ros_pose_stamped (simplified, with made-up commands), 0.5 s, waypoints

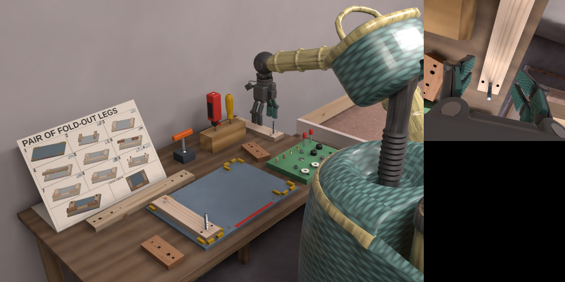R 950 -388 77, 0 1 -100, 20 -98 -1, 78. Camera -418 644 862, 77 -44 -46, -52 -85 -5
pose: {position: {x: 0.9499, y: -0.3884, z: 0.0768}, orientation: {x: -0.995, y: -0.102, z: -0.001, w: 0.003}}
gripper: {position: 0.0777}

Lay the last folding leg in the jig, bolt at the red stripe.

pose: {position: {x: 0.9513, y: -0.3905, z: 0.0216}, orientation: {x: -0.995, y: -0.102, z: -0.004, w: -0.003}}
